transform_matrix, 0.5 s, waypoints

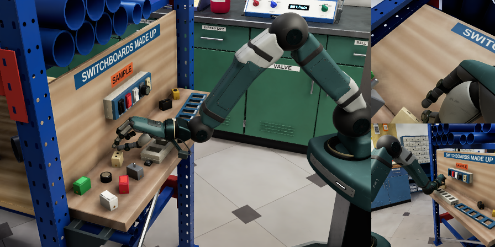R 725 -151 916, 79 -20 -57, 56 -14 82, 0, tips 12 34 122, 21 50 125, 6 44 65. Base. Camera 910 936 1551, -30 -83 -47, -94 34 -1
matrix: 0.242 0.558 0.794 0.725 0.970 -0.136 -0.200 -0.151 -0.004 0.819 -0.574 0.916; gripper: 0.000; thumb: 0.012 0.034 0.122; index: 0.021 0.050 0.125; middle: 0.006 0.044 0.065
base: 0.000 0.000 0.000

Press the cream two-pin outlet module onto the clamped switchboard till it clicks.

matrix: 0.239 0.558 0.795 0.729 0.971 -0.135 -0.198 -0.150 -0.004 0.819 -0.574 0.908; thumb: 0.014 0.048 0.118; index: 0.021 0.037 0.120; middle: 0.006 0.044 0.063
